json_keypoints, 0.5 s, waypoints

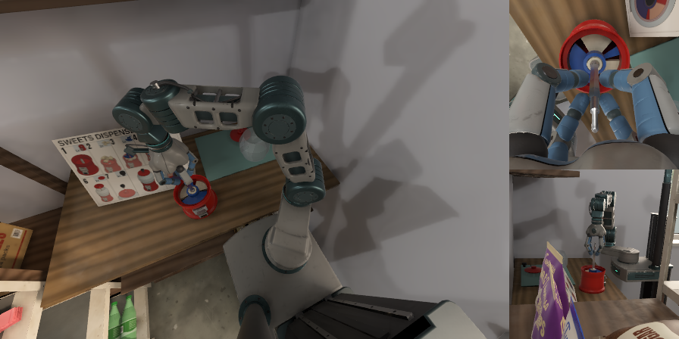R 375 240 220, 0 0 -100, 37 -93 0, 27, tips 0 -23 157, 23 0 157, 0 23 157, -22 0 157. Base. Camera 5 135 706, 51 -22 -83, -39 -92 0
{"arm": {"points": [375.1, 239.2, 339.8, 366.7, 261.3, 219.9, 384.0, 218.0, 219.7], "thumb": [0.0, -22.6, 157.4], "index": [22.5, 0.0, 157.5], "middle": [0.0, 23.0, 157.3], "ring": [-22.4, 0.0, 157.3]}, "base": [0.0, 0.0, 0.000]}

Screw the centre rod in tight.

{"arm": {"points": [376.5, 240.0, 339.9, 352.4, 240.6, 220.0, 399.7, 238.6, 219.8], "thumb": [0.0, -23.2, 156.8], "index": [22.4, 0.0, 157.5], "middle": [0.0, 22.8, 157.3]}}
